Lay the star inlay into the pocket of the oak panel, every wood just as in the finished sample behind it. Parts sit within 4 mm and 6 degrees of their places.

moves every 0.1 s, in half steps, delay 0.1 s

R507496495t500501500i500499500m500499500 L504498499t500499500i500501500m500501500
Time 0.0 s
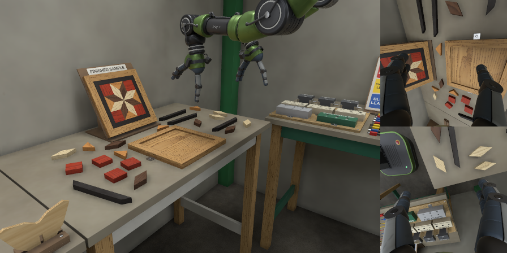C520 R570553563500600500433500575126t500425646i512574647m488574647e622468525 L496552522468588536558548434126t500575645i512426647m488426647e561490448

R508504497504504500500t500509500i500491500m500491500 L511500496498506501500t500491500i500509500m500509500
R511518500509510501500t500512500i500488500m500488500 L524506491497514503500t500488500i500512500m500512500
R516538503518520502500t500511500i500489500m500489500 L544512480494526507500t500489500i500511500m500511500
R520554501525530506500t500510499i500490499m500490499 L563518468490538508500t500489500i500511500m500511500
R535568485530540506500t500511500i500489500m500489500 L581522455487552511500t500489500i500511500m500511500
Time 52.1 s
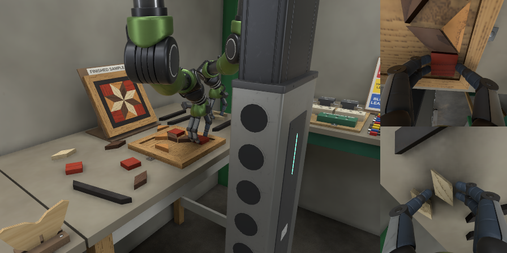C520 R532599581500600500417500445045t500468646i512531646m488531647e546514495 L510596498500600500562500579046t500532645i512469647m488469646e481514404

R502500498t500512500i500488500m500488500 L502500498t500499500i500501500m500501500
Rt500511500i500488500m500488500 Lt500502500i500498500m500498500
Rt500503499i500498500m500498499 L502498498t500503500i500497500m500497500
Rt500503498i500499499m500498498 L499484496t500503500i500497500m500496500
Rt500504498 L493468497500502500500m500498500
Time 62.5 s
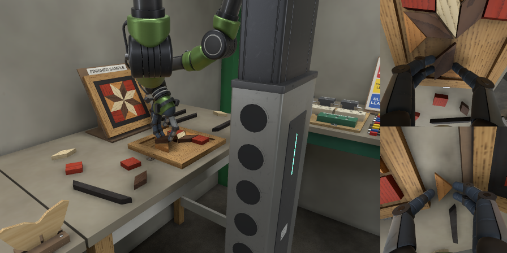C520 R467595541494600506429491570034t500475645i512525646m488525647e526511505 L477592489500600500578500438031t500524645i512476646m488476647e478513418

R498518500490500491500t500504500i500497500m500497500 L502518498
R500516500492500491500t500499501i500499501m500500501 L500516498
R502512498495500493500 L500510498
hold
hold
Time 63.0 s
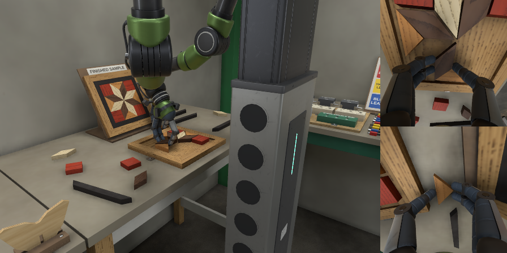C520 R466599541500600501429499571030t500477645i512523646m488523647e520508509 L477596489500600500578500437031t500525645i512477646m488476647e478513419

hold
hold
hold
R500500500t500505500i500495500m500494500 Lt500498500i500502500m500503500
L502502500t500501500i500501500m500501500
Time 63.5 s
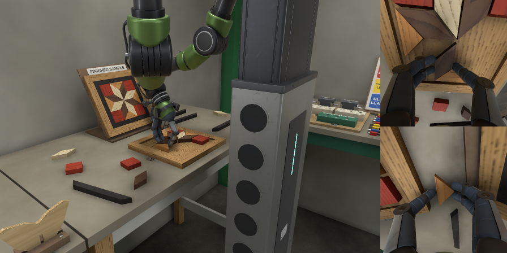C520 R467599541501600500429500571030t500476646i512523647m488523647e519508509 L477596489500600500578500437031t500525645i512476646m488476647e478513419

Rt500506500i500495500m500494500 Lt500501500i500498500m500498500
Rt500501500i500495500m500499500 L502498498t500503500i500497500m500497500
Rt500504499i500498499m500497499 L500484498t500503500i500496500m500496500
R502500498t500505498i500497499m500496498 L499470492500498500500
L496458474500490500500
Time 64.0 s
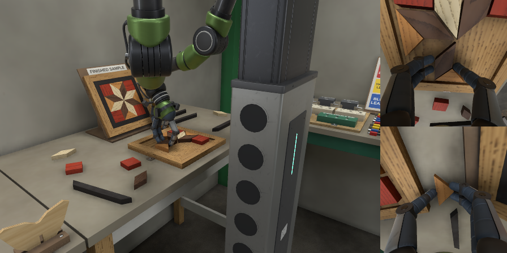C520 R467599541501600500429500571023t500479646i512519647m488519647e519508509 L477595489500600500578500437038t500528645i512473647m488473647e478513419

R502496498500500502500t500506498i500496499m500495499 L492456451500482500500
R502484498505500507500 L485462419500470500500
R503468493514500514500 L478474394500460500500
R511448482524498524500 L476486378500454500500
R523434466529498530500 L477494372500452500500
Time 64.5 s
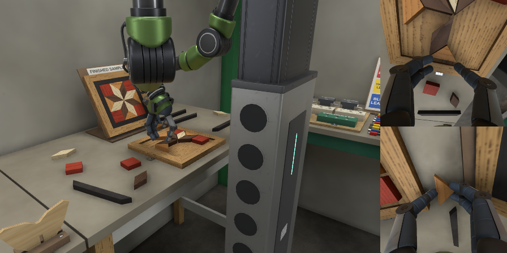C520 R466597541496600505429494570022t500480645i512519647m488519647e523509507 L474588476500600500588500452040t500529646i512472647m488472647e480514405

R542434436525496526500 L477498372500452500500
R560446409517494517500 L477498372498450500500
R573466389508494509500 L475500374498450500500
R578482382502492502500 L473502375498450502500
R577494378498492498500 L476506380498454502500
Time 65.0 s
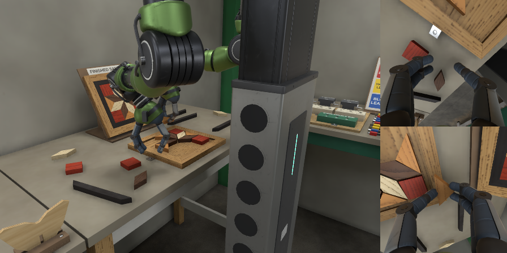C520 R476586525482597518429474566022t500480645i512519647m488519647e548514490 L468588449501600500599499486040t500529646i512472647m488472647e492511382

R579498377495492495500 L479512388498458502500
R579500377493492493500 L485522407498466502500
R579500379490492491500 L487532431498474502500m500500499
R576504384488492490500 L491532459498484502500
R571508391488494488500 L495528481
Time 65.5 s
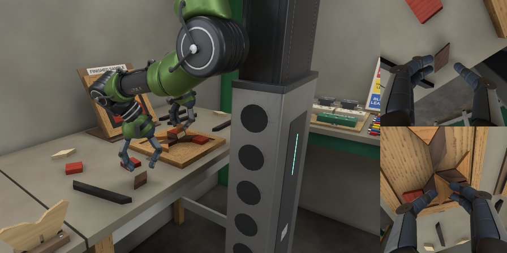C520 R492585500485598514425479562022t500480645i512519647m488519647e568512485 L464591429500600500599500513040t500529646i512472647m488472647e511506379

R556518410483494483500
R541524432480496479500 L500508498500500500500
R524528460480498479500
R511524480485498482500
R503516491
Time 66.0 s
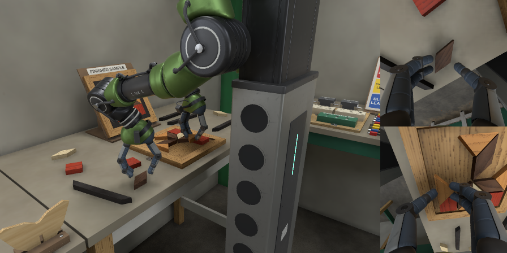C520 R502589484497600503421496561022t500480645i512519647m488519647e574510489 L464594428500600500599500515040t500529646i512472647m488472646e513506381

L500500500
hold
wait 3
R500502502
hold
R500502502
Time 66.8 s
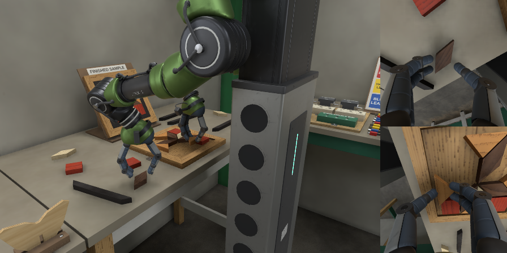C520 R503591484500600500421500561022t500480645i512519647m488519647e571511489 L464594428500600500599500515040t500529646i512472647m488472646e513506381

hold
hold
R500502500504502501500 L500506500t500503500i500497500m500497500
R500506498506502501500 L500514500
R502512498506502501500 L500522500
R502518500 L500524500
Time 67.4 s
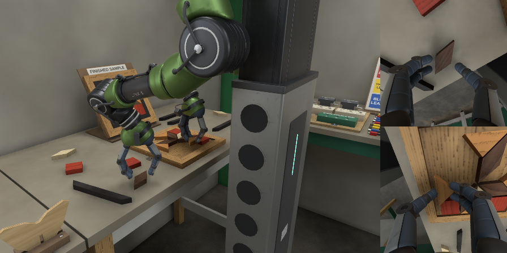C520 R502592484499600502421498562022t500480645i512519647m488519647e571511489 L464596428500600500599500515044t500531646i512470647m488470646e513506381

R500520500 L500522500
R500520500 L500518500
R500518500
R502514500 L500504500
hold
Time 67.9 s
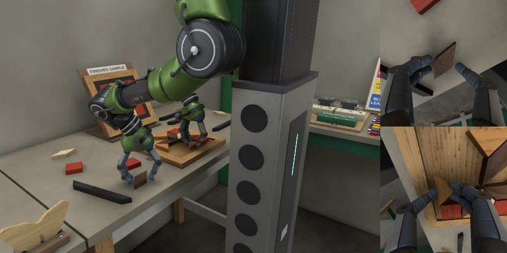C520 R502596484499600503421498562022t500480645i512519647m488519647e570511489 L464599428500600500599500515045t500532646i512469647m488469646e511507382

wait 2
R500502500t500504499i500497499m500496499 Lt500496500i500505500m500504500
Rt500501500i500499500m500499500 L500502500t500488500i500512500m500511500
R500502500t500499500i500501500m500501500 Lt500488500i500512500m500511500
R500498500t500498500i500502500m500502500 Lt500498500i500502500m500501500
R500486500502500500500t500497500i500504500m500504500 Lt500497498i500503498m500502499
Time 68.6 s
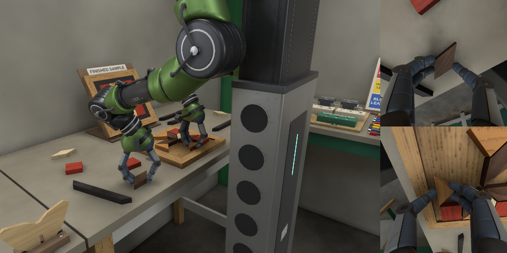C520 R503597484499600503421498562023t500479646i512520647m488520647e570512489 L464600428500600500599500515031t500525646i512476647m488476647e511507382

R501470506502500502500t500496500i500504500m500504500
R506458525507500507500t500497500m500504500 Lt500494498i500505498m500504499
R512454551510500513500 L502496500i500505499
R522464584513498516500 L502484500
R532474606511494516500m500500499 L504466501500498500500
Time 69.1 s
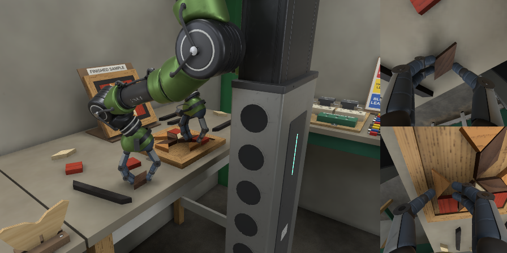C520 R503591487496600506422493562032t500475646i512524647m488524647e574510488 L463600428500600500599500515031t500525645i512476646m488476646e511507382

R542486621511490514500 L508446513500494500500
R549494626508488509500 L515434528500488500500
R559498624505484505500 L530438558500478500500
R565500621502480500500 L545450586500466500500
R574500615499474494500 L558468606500458500500
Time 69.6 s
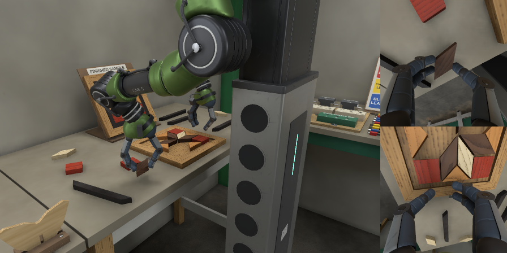C520 R511588511486599510419483556032t500475646i512524647m488524646e576508474 L466590432500600500598501521031t500524645i512476646m488476646e512505377

R581500612496472487500 L564482617502454500500
R590500605493468481500 L567492621502454498500
R598500599492464475500 L569498622504452497500
R604500590494460477500 L569500624504452497500
R611500585497458482500 L569502622504452497500
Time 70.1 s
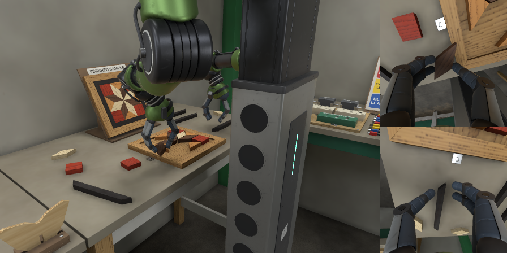C520 R528588534492600503408491539032t500475646i512524647m488524646e562511468 L478586455499600499587502549031t500524645i512476646m488476646e493507370

R618500574498456490500 L568502618504454499500
R623502567501454494500 L563506611504456499500
R621506557501452496500 L554514592504464499500
R615512548501454496500 L540522572502472500500
R597522535501460496500 L526526544502482500500
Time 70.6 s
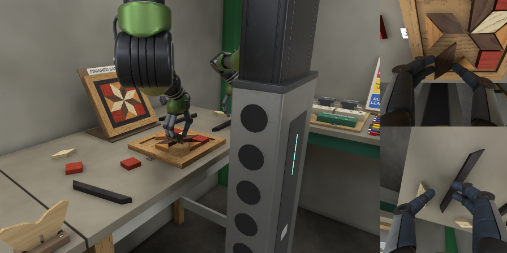C520 R552588549498600500400498509032t500475646i512524647m488524646e552512469 L491587479500600499567501574031t500524645i512476646m488476646e481512382

R573530524501468496500 L512524522
R545530515 L503516506
R524526508 L500508500
R509516503502496498500
hold
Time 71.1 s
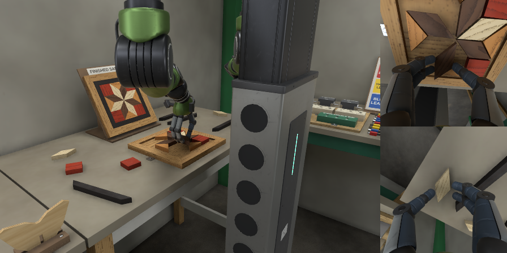C520 R566593554499600499401499488032t500475646i512524647m488524646e547512470 L494591485500600500561500579031t500524645i512476646m488476646e480513387

hold
hold
R500504498t500496500i500504500m500504500 L500502500
R500506498t500493500i500507500m500506500 L500506500
R500508498m500506500 L500512500
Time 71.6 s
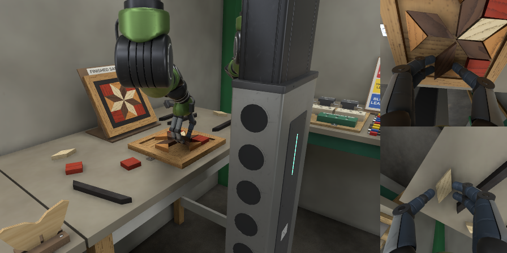C520 R566595555500600500401500488036t500473646i512526647m488526647e547512470 L494591485500600500561500579031t500524645i512476646m488476646e480513387

R500510498 L500516500
R502514498 L500520500
R502520498 L500520498
R502520498 L500518498
R500516498 L500512498
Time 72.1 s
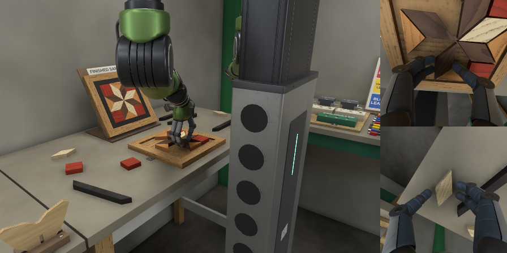C520 R566598554500600500401500488046t500468646i512531647m488531647e547512471 L494595485500600500561500579031t500524645i512476646m488476646e480513389

R500510500502500500500 L500508498
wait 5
R500498498
hold
hold
Rt500509500i500491500m500492500 L502500498t500498500i500502500m500502500
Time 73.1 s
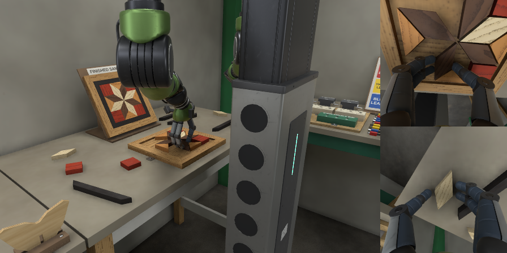C520 R566600554500600501401500488046t500468646i512531647m488531647e547512472 L494596485500600500561500579031t500524645i512476646m488476646e480513389

Rt500513500i500487500m500488500 L502502500t500499500i500501500m500501500
R502500498m500488500 Lt500502500i500499500m500498500
Rt500503499i500497499m500498500 L500498500t500503500i500497500m500497500
Rt500504498i500497498m500498499 L500484498m500497500
L493468495500498500500
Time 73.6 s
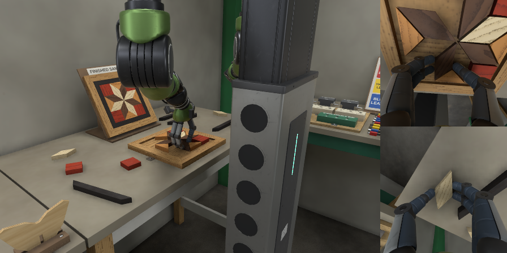C520 R566599554500600501401500488032t500475646i512524647m488524647e547512472 L494596485500600500561500579036t500527645i512474647m488474646e480513389

L473456486500492500500t500501500i500498500
R500496498m500497499 L449454476500482500500t500501500m500499500
R500482498 L417462463500470500500t500501500
R495464497 L393476451500462500500t500501500
R481446495 L375488444500458500500
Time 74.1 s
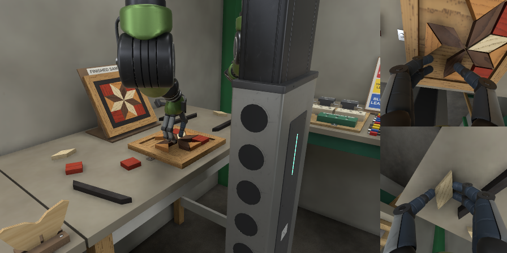C520 R566598554500600501401500488031t500476645i512524647m488524647e547512471 L485588481500600500552500585039t500529645i512472647m488472646e481512383

R460434488500498500500 L369494443500456500500
R427438478500496500500 L369498443500454502500
R397448468500492500500 L369500443498454502500
R377468457498486502500 L369502441498454502500
R370482449498478502500 L367500441498454502500
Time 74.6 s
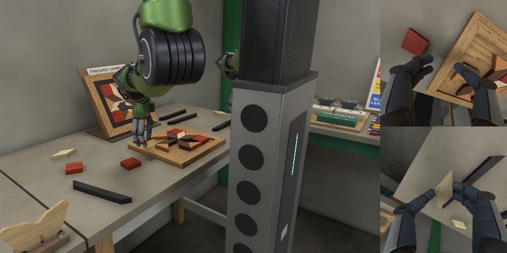C520 R553587551501600501401501485031t500476645i512524647m488524647e552511466 L458587469501600500523499597040t500529645i512472647m488472646e493510378

R370494438498468502500 L367500443498454502500
R372498428498460502500 L367500443498454502500
R379500419498450502500 L367500443498454502500
R386500409498442502500 L369502441498454502500
R395502402498430502500 L371504444498456502500
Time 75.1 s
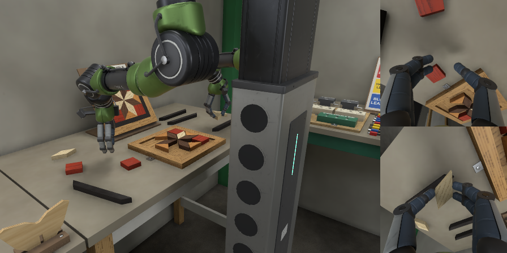C520 R527585537501600501408501460031t500476645i512524647m488524647e567510468 L431588458501600501490500599040t500529645i512472647m488472647e499511388

R401502395498422502500 L380512447498458502500
R415502390498414502500 L400522458498466502500
R427500388496412503500 L424530468498474502500
R439500390496410501500 L454532481498484502500
R450502393496410501500 L478528489
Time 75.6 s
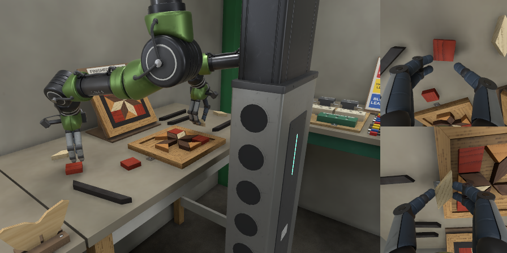C520 R508585516500600501444501417031t500476645i512524647m488524647e580508482 L409591448501600500465500594040t500529645i512472647m488472646e492513397

R461506399498412500500
R470510406498416502500 L500508498
R478516418498428502500 L502502500500500500500
R485522436498442500500 L502500500
R491526457498462500500
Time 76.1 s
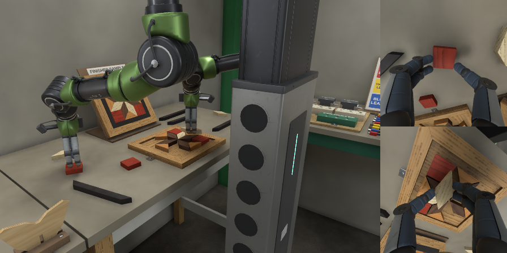C520 R501587496500600501500501400031t500476645i512524647m488524647e581508498 L408594448500600500463500593040t500529645i512472647m488472646e490514399

R496526476
R500518490498492500500
hold
hold
hold
